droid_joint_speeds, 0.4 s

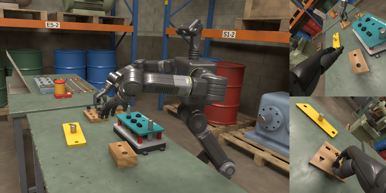R joints 81 50 -94 98 -120 49 -141, 542 -199 67, 0 0 -100, 94 35 0, 13, tips 15 27 124, 15 66 126, 6 44 74, -10 40 66, -21 39 59. L joints 113 74 -109 79 -53 73 121, 460 430 217, 0 0 -100, -50 87 0, 23, tips 69 -88 86, 31 -122 114, 6 -130 121, -20 -123 115, -44 -104 100. Torso joints 335. Base. Camera 531 1344 589, -18 -95 -27, -98 17 5

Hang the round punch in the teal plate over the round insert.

[0.05, 0.02, 0.02, 0.04, 0.05, 0.06, -0.02, 1.00, 0.003, 0.022, -0.007, 0.002, -0.017, -0.006, -0.001, 0.000, -0.010, 0.000, -0.001, -0.009, 0.000, 0.000, -0.008, 0.00, 0.00, 0.00, 0.00, 0.00, 0.00, 0.00, 0.76, 0.000, 0.000, 0.000, 0.000, 0.000, 0.000, 0.000, 0.000, 0.000, 0.000, 0.000, 0.000, 0.000, 0.000, 0.000, 0.000, 0.000, 0.000, 0.000]
